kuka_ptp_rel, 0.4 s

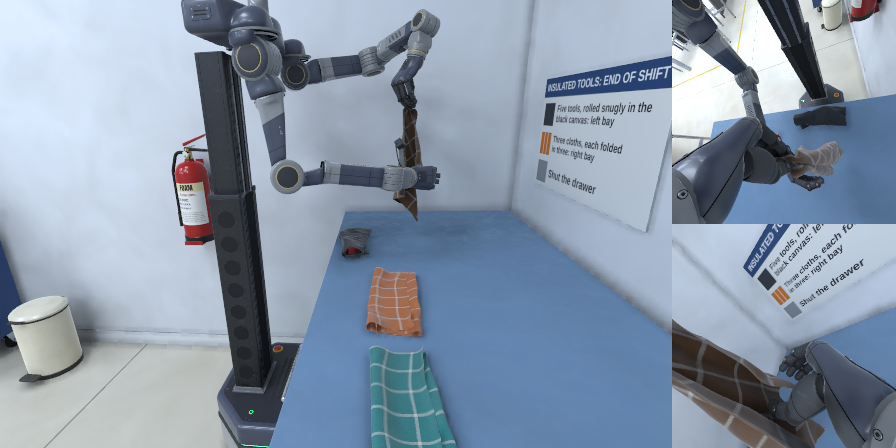R joints 5 14 -24 68 94 -37 -10, 532 75 1074, -3 98 -18, 100 4 0, 45, tips 15 17 124, 21 77 126, 4 77 125, -13 77 122, -28 80 110. L joints 17 99 -79 66 114 -106 -94, 486 67 1297, 26 16 -95, 82 48 31, 0, tips 13 -41 125, 22 -51 126, 3 -48 126, -13 -47 121, -28 -48 109. Torso joints 797. Base. Camera 389 -1168 1282, -12 95 -30, 99 11 -4

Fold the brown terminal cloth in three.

R: PTP_REL {A1 -0.64, A2 0.13, A3 -0.12, A4 -0.21, A5 0.29, A6 0.72, A7 -0.13}
R: GRIP(34.3)
R: SET_thumb({thumb_x 0.0, thumb_y 5.5, thumb_z -0.1})
R: SET_index({index_x 0.0, index_y -5.5, index_z 0.0})
R: SET_middle({middle_x 0.0, middle_y -4.9, middle_z 0.0})
R: SET_ring({ring_x 0.0, ring_y -5.2, ring_z 0.0})
R: SET_little({little_x 0.1, little_y -2.8, little_z 0.0})
